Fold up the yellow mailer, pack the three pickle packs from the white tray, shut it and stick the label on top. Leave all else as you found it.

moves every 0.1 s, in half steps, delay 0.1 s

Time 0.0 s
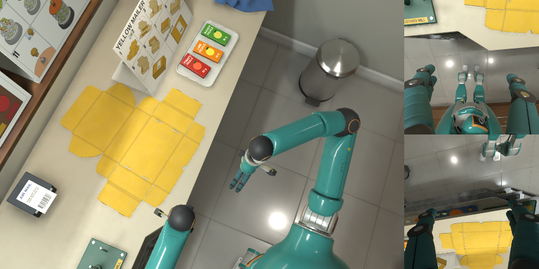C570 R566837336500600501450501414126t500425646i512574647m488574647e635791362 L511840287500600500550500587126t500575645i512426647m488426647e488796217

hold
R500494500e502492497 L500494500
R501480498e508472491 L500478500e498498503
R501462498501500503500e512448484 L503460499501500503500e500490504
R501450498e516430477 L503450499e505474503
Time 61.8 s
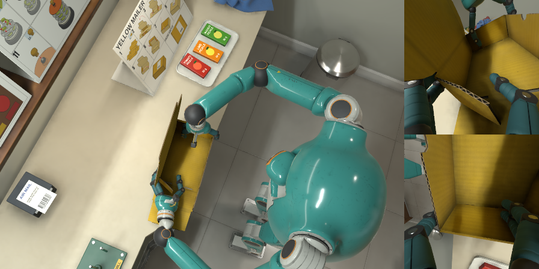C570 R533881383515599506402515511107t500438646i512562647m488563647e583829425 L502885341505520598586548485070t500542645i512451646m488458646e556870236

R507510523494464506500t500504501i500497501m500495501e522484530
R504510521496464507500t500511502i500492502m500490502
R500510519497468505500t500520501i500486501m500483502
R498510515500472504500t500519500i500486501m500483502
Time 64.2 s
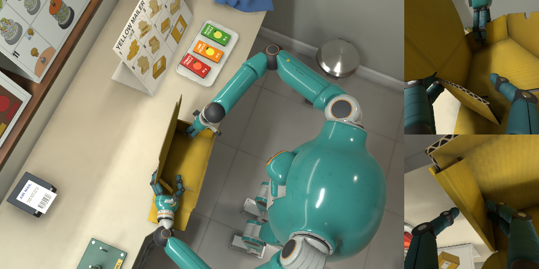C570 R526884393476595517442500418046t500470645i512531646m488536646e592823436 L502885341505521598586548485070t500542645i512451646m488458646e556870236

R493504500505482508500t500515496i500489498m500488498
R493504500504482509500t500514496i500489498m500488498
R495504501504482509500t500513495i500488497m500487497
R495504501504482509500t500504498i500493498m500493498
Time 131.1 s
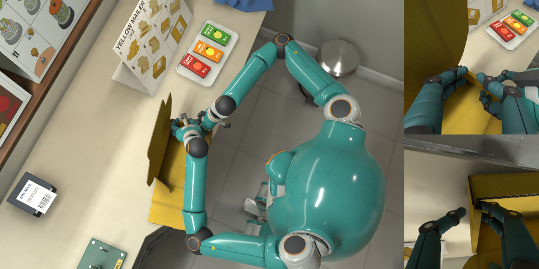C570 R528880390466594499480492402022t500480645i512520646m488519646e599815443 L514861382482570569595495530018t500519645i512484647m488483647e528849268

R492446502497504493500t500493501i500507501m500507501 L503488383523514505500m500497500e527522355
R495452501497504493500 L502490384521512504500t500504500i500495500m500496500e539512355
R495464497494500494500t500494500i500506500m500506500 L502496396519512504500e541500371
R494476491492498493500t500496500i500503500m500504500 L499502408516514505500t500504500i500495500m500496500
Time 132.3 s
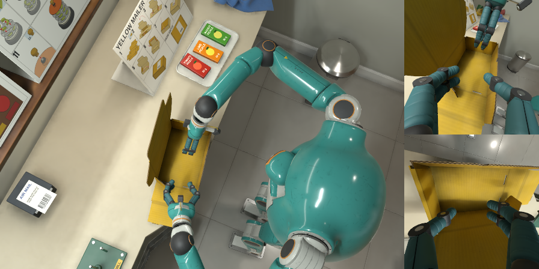C570 R518863365483597480487478403058t500462645i512537647m488537647e579811427 L512860322502548588600499499046t500532645i512469647m488469647e552843208

R490500454488490493500t500494500i500506500m500506500 L500518458504514500500t500505500i500495500m500495500
R499502474487488494500t500496500i500504500m500503500 L504520467503514502500m500496500
R505510489490484497500t500494500i500506500m500505500 L506524475503512502500t500504500i500496500m500495500
R507520497491482499500t500496500i500504500 L507528481503510499500t500504500i500496500m500496500
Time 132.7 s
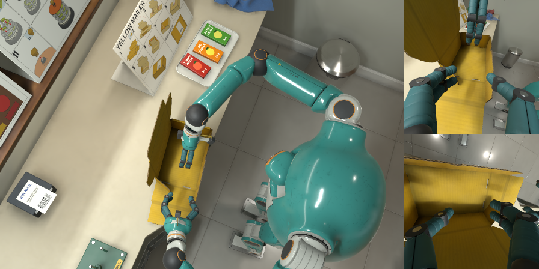C570 R517863356490595471494471405069t500456646i512543647m488542647e577813423 L513864313510545589599500489056t500537645i512464647m488464646e557846206

R507528497488480500500t500495500i500505500m500506500 L506532483503510499500t500504500i500495500m500496500
R508532498488480500500e509522505 L505536484501510498500t500504500m500496500
R508534498489480498500t500495500i500505500m500506500 L506540487501510498500t500504500i500496500m500496500
R505534499491480499500m500504500 L503538490503510499500t500504500i500496500m500496500
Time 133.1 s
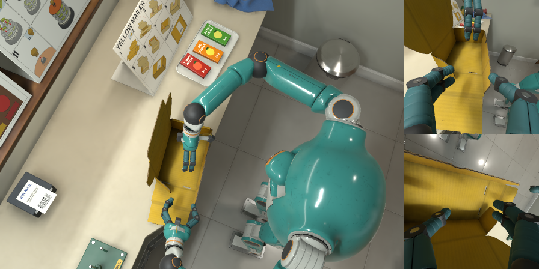C570 R518869355496593463508464407080t500451646i512548647m488548647e578818424 L514871310517543589598500481065t500542645i512460647m488460646e559850207

R505534496493484500500t500494500i500506500m500506500 L503538495503508499500t500504500i500496500m500496500
R505528496496488500500t500497500i500503500m500503500 L501536498500506500500t500503500i500496500m500496500
R505528496497492501500t500494500i500506500m500505500 L500536500t500504500i500496500m500496500
R503524495500494500500t500496500 L499532502
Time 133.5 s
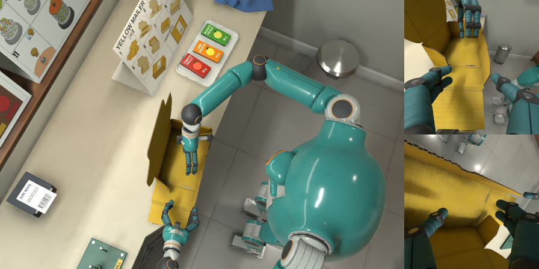C570 R519875354500591459518459411090t500446646i512553647m488553647e579823423 L515879309522542588597500476074t500546645i512455647m488455647e560853210

R502516497 L500520500i500498500m500498500
hold
hold
hold
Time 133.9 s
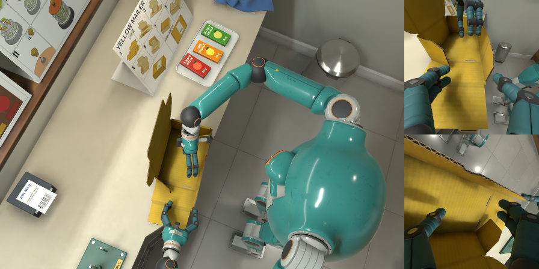C570 R520878354501591459520459411097t500442646i512557647m488556647e579824422 L515883309522542588597500476078t500548645i512453647m488453647e560854210

hold
hold
L500498500
L500496500
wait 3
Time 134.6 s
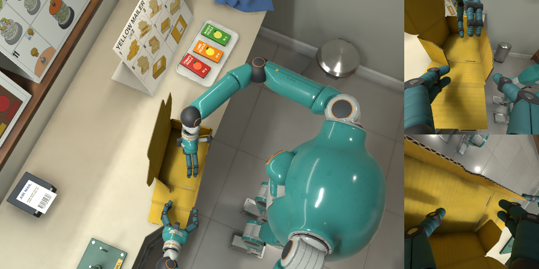C570 R520878354501591459520459411097t500442646i512557647m488556647e579824422 L515882309522542588597500476078t500548645i512453647m488453647e560854210

R504522500500490500500 L508504514
R511540502500482500500 L516508528503498499500
R511542502500480500500 L513510529
R506530501500480500500 L504506521503498499500t500499500m500501500
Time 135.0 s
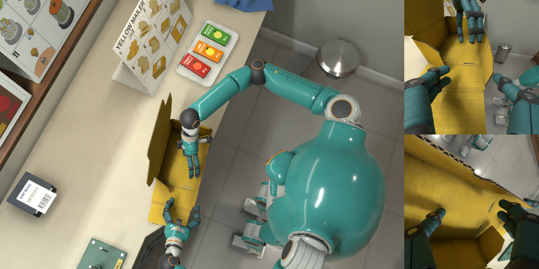C570 R521882354505591460529460413095t500444645i512557647m488556647e579826421 L517883313521541589597500477078t500548645i512453647m488453647e560856212

R505530499498486499500 L488504516t500495500i500503500m500503500
R503528495497492498500t500495500 L474504512500496500500t500496500
L464500513500492500500t500496500i500503500m500503500
Rt500492501 L461496518500492500500t500490500i500507500m500507500
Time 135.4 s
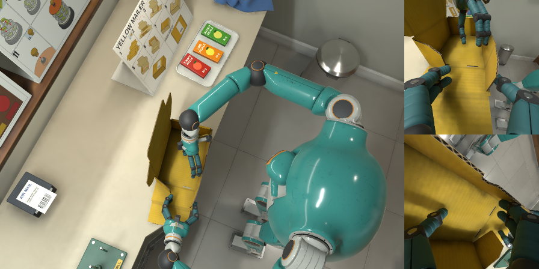C570 R522883355507593463534463414092t500447645i512557647m488556647e578826420 L513884316518541589598500480073t500545645i512455647m488456647e558858215

R503524495490496497500t500491501 L464496525500490500500t500483498i500512499m500512499
R501524494489498495500t500488500i500502499m500503499 L472498530500488500500t500483498i500512499m500512499
R499522495484508495500t500487500i500503499m500503500 L481500531500488500500t500502500i500501500m500500501
R496520495478518494500t500485499i500505499m500504500 L490498529500490500500t500508502m500497501
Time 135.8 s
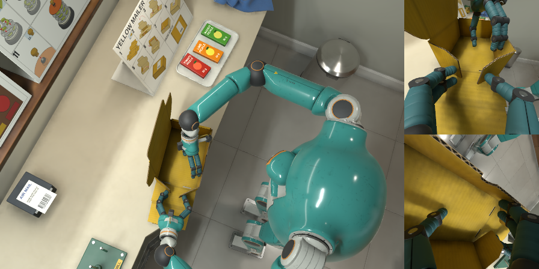C570 R521883354506592461532462413096t500445646i512558646m488558647e578826420 L508884322512541591599499487049t500532644i512466646m488466646e556859218

R492518498474526493500t500484499i500504500m500503500 L495498527500490500500t500510502
R488518497474530493500t500484498m500502500 L498498527500492500500i500499500
R486518496475532494500t500483497i500503500m500503500e524528515 L501498526500494500500
R486520496480532495500 L501498522500494500500t500501500m500501500
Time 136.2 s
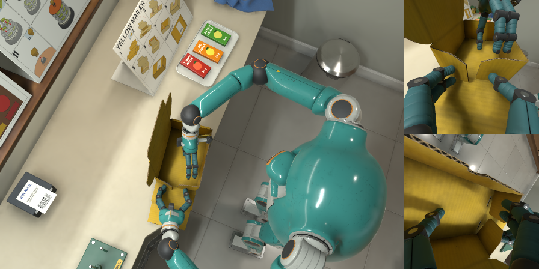C570 R519880353498587451512451413106t500438646i512562646m488562647e581828424 L507883327507541591600499493061t500541646i512463646m488463647e555860220

R485522493483534497500t500485497i500504500m500505500 L500498519t500496499i500503500m500503499
R486524492488534497500t500487497i500503500m500503500 L502500520t500491499i500506500m500506499
R485526491494534499500t500487497i500505500m500505500 L509500527500498500500t500489498i500508499m500507499
R486528492497532498500t500490497 L514500532i500505499m500504500
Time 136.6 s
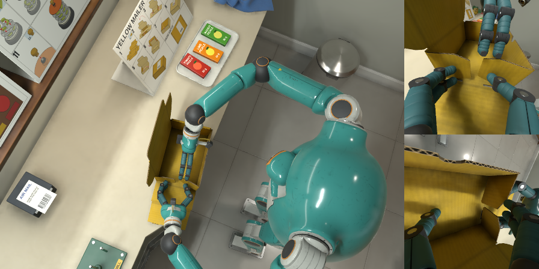C570 R515880352485586452489450414118t500432645i512567646m488567647e583828425 L509883332504541591600499495048t500533645i512467646m488468646e555861222

R492526493494520499500t500492498 L510500522500498500500t500499500i500501500m500501500
Rt500494499 Lt500503501i500498500m500498500
Rt500496500 Lt500505501i500497500m500497500
R503526499490500501500t500498500 Li500496501m500497501
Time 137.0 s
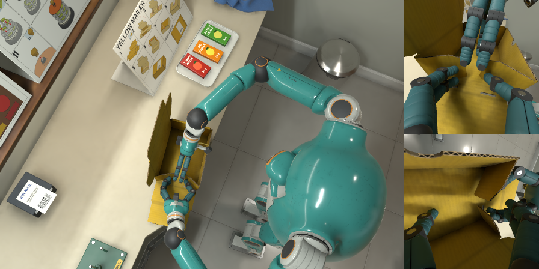C570 R514880351481587455481452414123t500429644i512569646m488569647e582828425 L510883335504541591600499496046t500532645i512468646m488468646e555861223

Rt500499500 Lt500504501m500497501
Rt500499501
Rt500499501 Lt500503501i500498500
Rt500499501 Lm500499500
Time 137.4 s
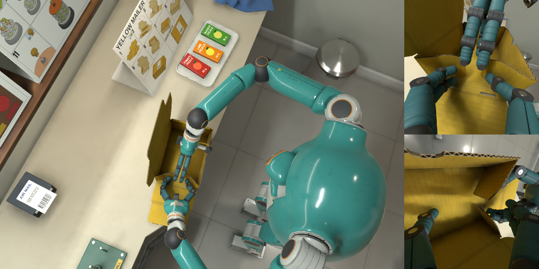C570 R514880352481587455481452414122t500430645i512569646m488569647e582827425 L510883334504541591600500496052t500534645i512466646m488465647e555861223

Rt500499501 L497502501i500498500
L495504501t500502500
Rt500499500
hold
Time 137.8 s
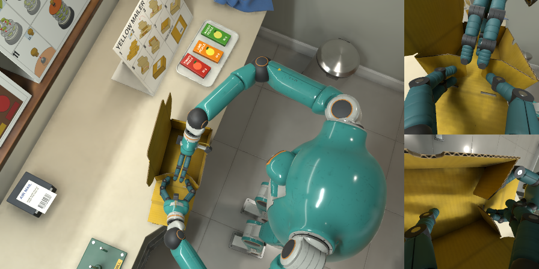C570 R514880352481588456481452414122t500430646i512569646m488569647e582827425 L510883334504541591600499496054t500536645i512465646m488465647e555861223

Lm500499500
hold
R501532494498500499500t500501500i500499500m500499500
R500542488512500496500
R500548484521500492500t500501501i500498501
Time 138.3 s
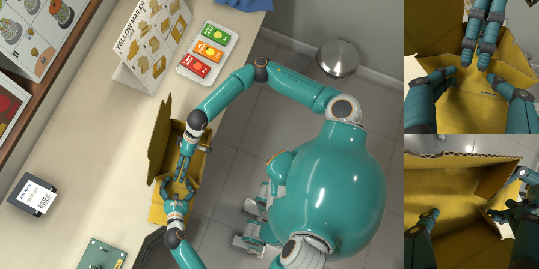C570 R514881351482591462480459411120t500431645i512568646m488568647e579826423 L510883334504541591600500496054t500536645i512465646m488464647e554861223

R500552484523500493500t500508502i500493502m500494502
R502548489518500494500t500514503i500488502m500489502 L496502495500504500500t500502500i500498500
R502542497507500497500t500522504i500484503m500484503 L493500484500510500500i500497500m500499500
R502534497497500498500t500522504i500487502m500486502 L488498462498516499500t500506500i500494500m500495500
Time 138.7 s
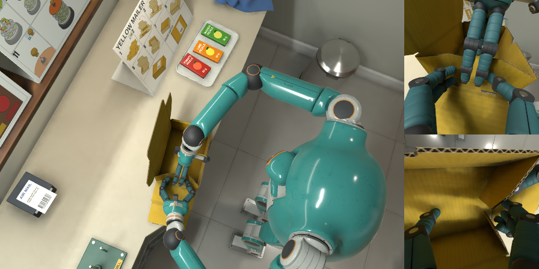C570 R513884350487598482478480404106t500434646i512557649m488558649e572822414 L510883333507541591600500493055t500537645i512464646m488464647e554861223

Rt500519502i500492500m500492500 L485496437497522501500t500506500
Rt500498499i500512497m500511497 L488494423499518506500t500508500i500493500m500493500
Rt500496498i500517496m500516496 L500494423498506515500t500505500
Ri500517496 L518494424497492524500t500506500i500494500m500494500e555474425
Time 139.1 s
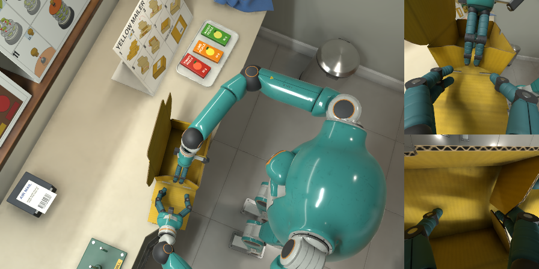C570 R513885350488598483478481404110t500433645i512561647m488561647e572822413 L508882318514543589598505482070t500544645i512457646m488457647e556857216

Rt500499500i500506498m500504499 L534492420496480533500
Rt500501501i500499500 L546492420498474538500t500505500i500494500m500494500
Rt500502502i500497501 L549490427499474539500t500504500
Rt500503502i500497501 L543494437501474538500t500505500i500494500m500494500
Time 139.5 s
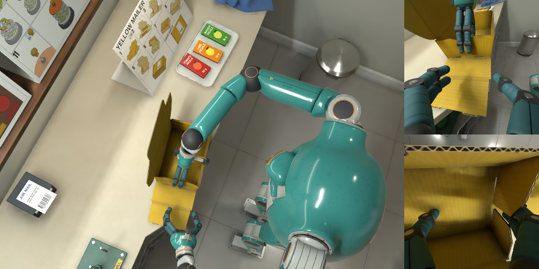C570 R513885349487598483479480404118t500431644i512566646m488566646e572822413 L517880300486545588595531499081t500550645i512451646m488451647e578849197

Rt500504502m500499500 L528498454501474538500i500496500m500496500
Rt500505503i500498501 L512516472505480538500
Rt500506503 L493546489511490535500
L477556500514496527500
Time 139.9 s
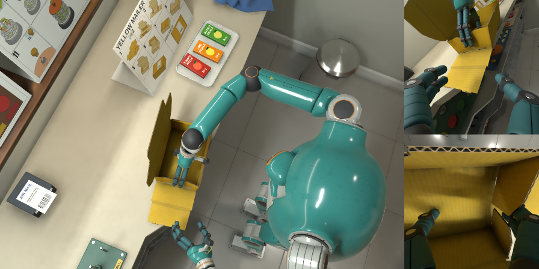C570 R513885349487598483479481404116t500432645i512565647m488565646e572822413 L520884293463534586582556513088t500553645i512448646m488448647e599854196

Rt500506503m500499501 L468536506511498516500
Rt500506503 L456514511506500509500
Rt500507502 L445506513
Rt500507502 L452502513
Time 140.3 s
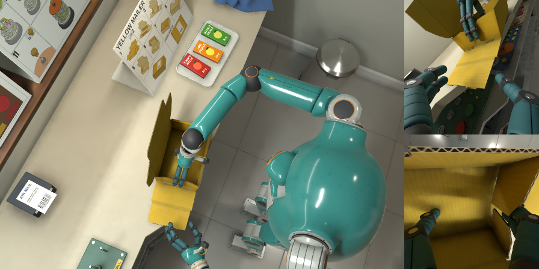C570 R513885349487598483479481404115t500432646i512564647m488565647e572822413 L511888295460525588577562517088t500553645i512448646m488448647e598864205

Rt500505501 L474502508
Rt500506502i500497501m500497501
Rt500507502i500496501m500496501
hold
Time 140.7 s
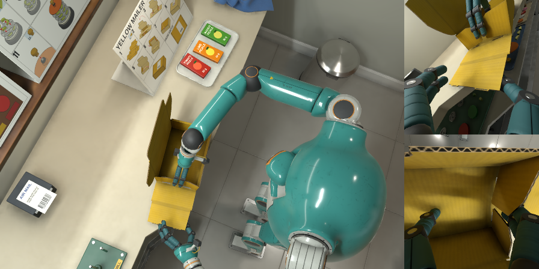C570 R513885349487598483479481404113t500432645i512563647m488563647e572822413 L508888296460526588577562517089t500553645i512448646m488448647e595865206

Rt500506501
Rm500499500
Rt500505502i500500499
Rt500504502 L495486501498502499500t500503500i500497500m500497500
Rm500500499 L491464504499508497500t500501500i500499500m500500499
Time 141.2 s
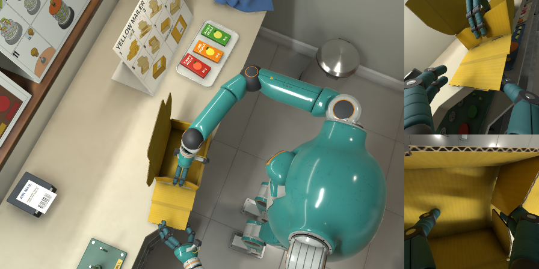C570 R513885349487598483479481404112t500433645i512561647m488562648e572822413 L508888296460526588577561517089t500553645i512447646m488447647e594864205

Rt500504501 L487452506500512496500t500505500i500495500m500495500
Rt500503501i500502500m500502499 L487450506498514496500t500502500i500499500m500499500
Rm500502500 L489446514492518502500t500507500i500495500m500494500e442462479
Rt500505501i500499500m500499500 L492444525488526509500t500502500i500499500m500499500e432458485
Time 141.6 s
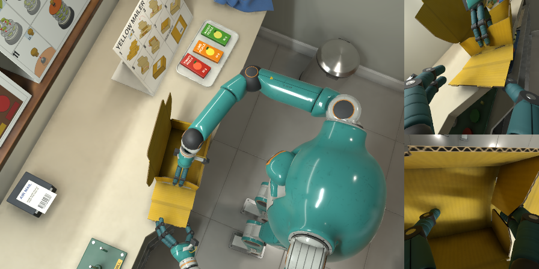C570 R513885349487598483479481404113t500432644i512563647m488563647e572822413 L506878297468528591579560509097t500558645i512444647m488444647e584858201

Rm500499500 L496444537486530512500t500507500i500494500m500494500
L499446544486530512500t500502500i500499500m500499500
R503524502480500502500t500504502i500500501 L501454548485530510500t500506499i500494500m500494500
R504518505472500504500t500503502i500501500m500501500 L501462548486530508500t500501500i500499500m500499500
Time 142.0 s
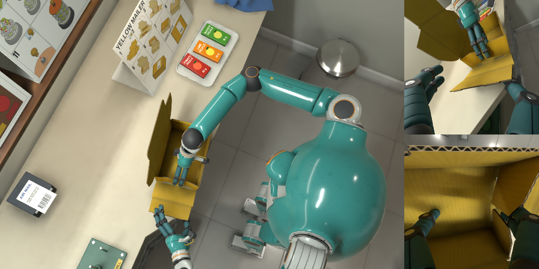C570 R513885349487598483479480404113t500432644i512562647m488562647e573822414 L506866305485536592573567485107t500565645i512440647m488440647e568850202

R505514508461500507500t500500502i500506500m500505500 L500470549485530505500t500506499i500494500m500494500
R505508510455500508500t500502502i500502500m500502500 L499476551486530503500t500502500i500498500m500499500
R505508515454502507500t500502502i500503500m500502500 L491480546489522495500t500506499i500494500m500494500
R507512516456502506500t500505502i500499500m500498500e557546549 L483484539494508487500t500501501i500499500m500499500
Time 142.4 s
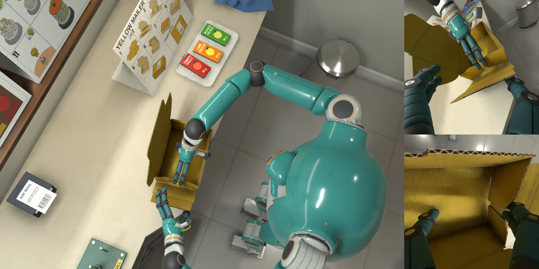C570 R513882351483592464480461410118t500431644i512566647m488566646e580826423 L507859315504546589565567463118t500571644i512435647m488436647e552845210

R506518513464500506500t500507502i500498501m500498501 L482490529499496486500t500500501i500498500m500498500
R506524509472500504500t500509502i500495501m500495501 L487494522503490488500t500494502i500501500m500501500
R505528503479500504500t500515503i500489502m500490502 L491496518505486491500t500492502i500502500
R504528498t500520502i500485502m500485502 L497500517509486494500t500487503i500505501m500505501
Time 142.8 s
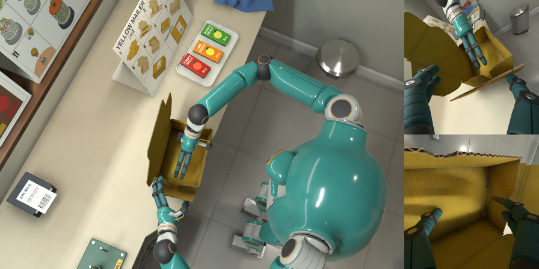C570 R514880355480585451481447417107t500439645i512563647m488562647e586829428 L504857321506546589572560464121t500572645i512434647m488434647e548845213

R503528495486498501500t500518502i500487502m500487502 L500502512509484496500t500483503i500510502m500509502
R501524494t500515500i500488500m500487500 L502502508510484499500t500479503i500514503m500514503
R503516499t500505499m500492499 L504502505513486501500t500486502i500510502m500510502
R503512502t500504499i500492499m500492499 L506508506515486502500t500492500i500505500m500506500
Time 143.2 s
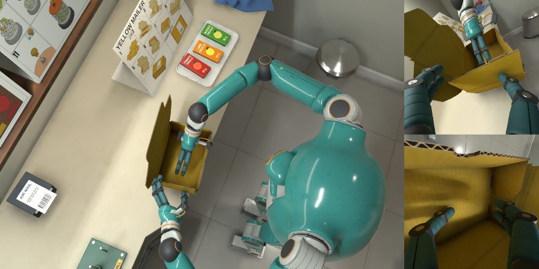C570 R514883355480582447482443420066t500463646i512547649m488546649e588832429 L504856324497539592576560477091t500553648i512445649m488444649e552848212

R502512504t500482499i500507498m500508498 L506514506515484502500t500514497i500490497m500491497
R502510504t500484500i500499498m500500498 L506516506515484502500t500517496i500490497m500490497
R503512507t500477499i500506498m500507498 L504518505513486501500t500517496
R504516509t500483499i500498499m500498499 L503518507512488503500t500508497i500500499m500500499
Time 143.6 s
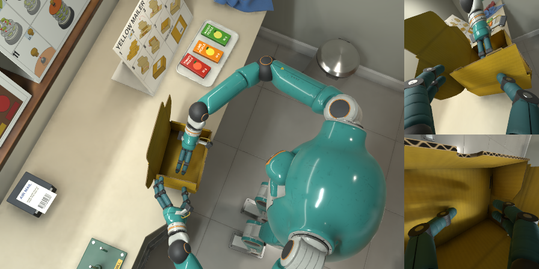C570 R515883355479581445483442421067t500462645i512546647m488546647e588833429 L505858324486528595577564492106t500563646i512439647m488440647e559855211

R503520511t500478499i500503500m500502500 L503518507507490500500
R503520511t500480500i500498500m500498500 L503518507503494495500t500496500m500501500
R503520511t500476499i500499500m500500501 L501518505500498493500t500492501i500501500m500501500
R504522509t500476500i500497500m500498500 L501520505499498495500t500487502i500505501m500504501
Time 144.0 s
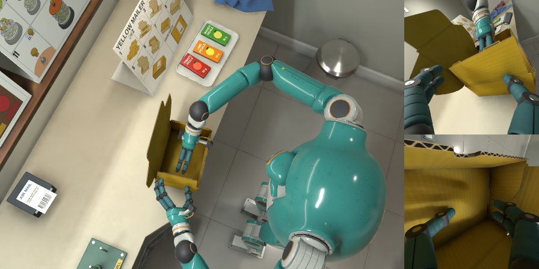C570 R515883356479581445483441421068t500461644i512547647m488547646e589833430 L506861325481524595578563499107t500565644i512441646m488440647e563858212

R504524509t500475499m500498500 L501520505499498495500t500482502i500510501m500509501
R504524509t500476500i500497500m500496500 L501520505499498495500t500478501i500514501m500514501
R505526510m500497500 L500520507499498495500t500481500i500513501m500513501
R505526510t500474500 L500520507500498493500t500482499i500514500m500514500
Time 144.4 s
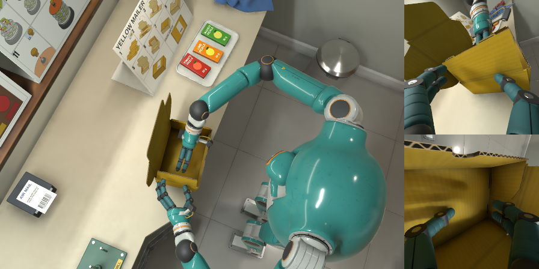C570 R515883356479581445483441421065t500461644i512544647m488543647e589833430 L507866326481527595581559499071t500542646i512454648m488453648e563859212

Rt500473499 L499516506t500487498i500511499m500511499
R504526509t500472499 L500508504t500517500i500491499m500492499
Rt500471499 Lt500525500m500488499
Lt500529499
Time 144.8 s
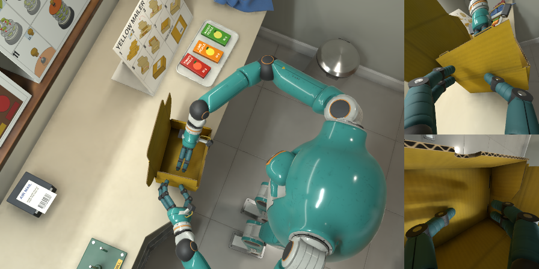C570 R515883357479581445483441421064t500461645i512543647m488543647e589833430 L507868326481527595582558500065t500538645i512456647m488456648e563859213

Rt500470498 Lt500521497
Lt500516498
R503528507498500499500
Rt500470498 Lt500503500
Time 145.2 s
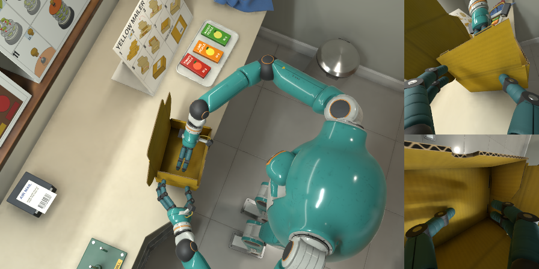C570 R515883357479581445483442421065t500460645i512543647m488543647e589833430 L507868326482527594582558499095t500562644i512449647m488449647e563859213

Lt500501500
Lt500498501
Lt500496501
Lt500495501
Rt500470497 Lt500494501
L497500505t500492501
Lt500491501
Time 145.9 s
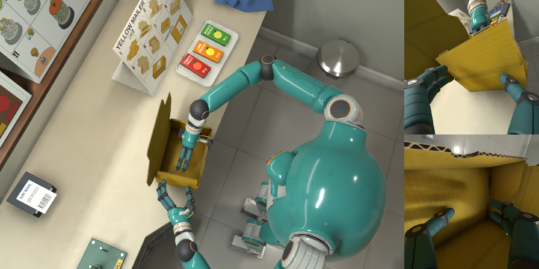C570 R515883357479581445483441421066t500459644i512543647m488543647e589833430 L507868326482527594582557499093t500559645i512449647m488449647e563859212

Lt500491501
Lt500493501
Lt500494501
hold
Lt500495500
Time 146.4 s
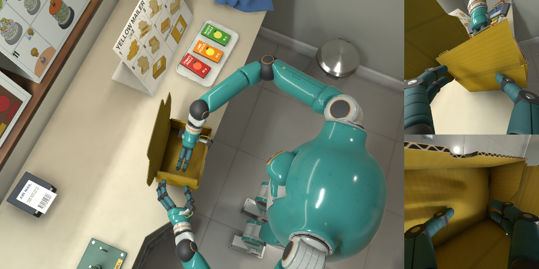C570 R515883357479581445483441421067t500459644i512543647m488543647e589833430 L507868326482527594582558499085t500551646i512449647m488449647e563859212

Rt500471498
Lt500497500
hold
Lt500499500
hold
Lt500500501
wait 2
Lt500501500
Rt500471499
hold
Lt500501500
Rt500471498 Lt500502500
hold
Lt500502499
hold
Lt500503500
Lt500503500
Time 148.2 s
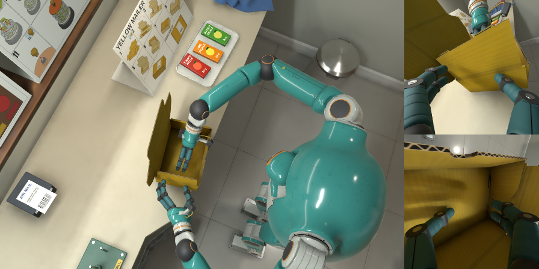C570 R515882357479581445483441421066t500459645i512543647m488543647e589833430 L507868326481527594582558500086t500552645i512449647m488449647e563859213

hold
hold
Lt500503500
hold
hold
hold
Rt500472497 Lt500503500
hold
hold
hold
Rt500471498 Lt500503500
hold
hold
Lt500504500
hold
hold
Lt500503500
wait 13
Rt500470498i500499500m500499500 L500504504499500502500t500501500m500501500
Rt500488501 L500504504501504514500t500498500i500501500m500502500
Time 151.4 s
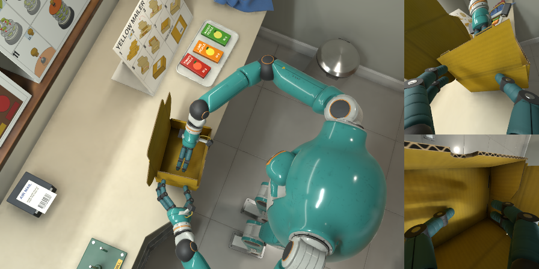C570 R515883357479581445483441421066t500459644i512543647m488543647e589833430 L507868326481527594582558499087t500553646i512449647m488449647e563859213

Rt500493501i500498500m500498500 L499506506500508528500t500493500i500505500m500505500
R505528508t500493501i500498500 L497508505500510535500t500486500i500510500m500510500
Rt500496502i500499500m500499500 L497506505502512536500t500485500i500511500m500511500
Rt500492502i500498500m500498500 L498504503502512536500t500483498i500513499m500513499
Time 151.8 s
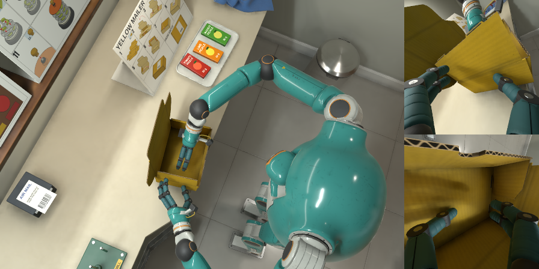C570 R515884358479581445483442421058t500466643i512542647m488541647e590833430 L507869327483524596568573494071t500544646i512455647m488456647e565862215

R503520499t500491503i500497500m500497500 L497504505499510537500t500490498i500509499m500508499
R503520499t500488503 L499506506499510537500t500510500i500495500m500494500
R503520499i500497500m500498500 L499508506500512535500t500509502i500496501m500496501
R503522499t500485503 L497508505500512535500t500509501i500492500m500494500
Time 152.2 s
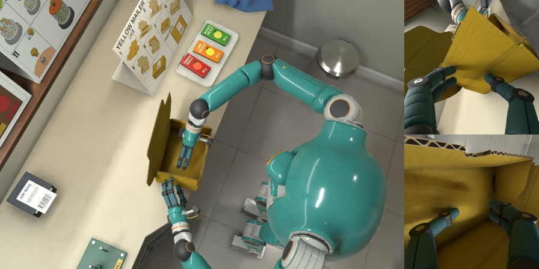C570 R515884358479581445483442420053t500469644i512539647m488539647e590833431 L507869328485519597545589489060t500539645i512461646m488461646e567866218

Ri500498500m500498500 L496504507500510535500t500501500i500497500m500499500
R503524499t500483503 L498506508500510535500
R503526502498498499500i500498500m500498500 L497506510499512537500t500498500i500502500m500502500
Rt500481503m500498500 L497506510499512537500t500496500i500503500m500503500
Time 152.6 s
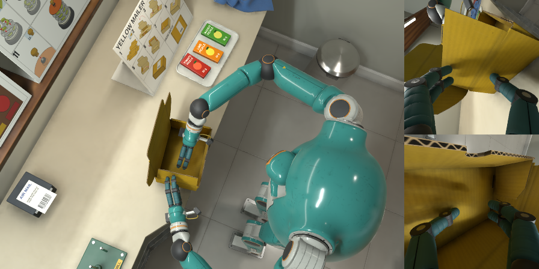C570 R515884359479581445483442421051t500470644i512537647m488537647e590833431 L507870330488516598518597486067t500542645i512457647m488459646e568870223

R503526502t500489503i500496500m500496500 L497504510498510534500t500493500i500506500m500506500
R503528502t500492502 L497504512487506525500t500491499i500508500m500507500
R502530504t500496502i500496500m500496500 L499502518475500515500
R503528502t500497502i500498500m500498500 L499500521468496511500t500497500i500504500m500501500e450454474
